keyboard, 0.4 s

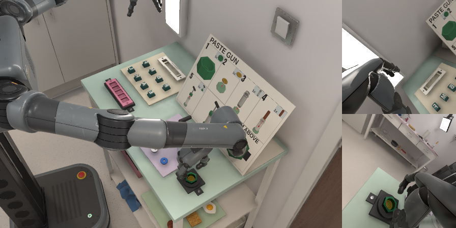R 61 987 598, -6 100 2, -90 -5 -44, 21, tips 17 20 108, 26 72 109, 6 44 75, -13 40 67. L -105 771 1184, 0 100 0, -95 0 -33, 96, tips 17 13 122, 29 -106 123, 6 -107 125, -18 -107 121. Base. Camera 1038, 0 76 65, 100 0 0

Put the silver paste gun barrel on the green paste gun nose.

R> d1 r12 q36 l2 x1
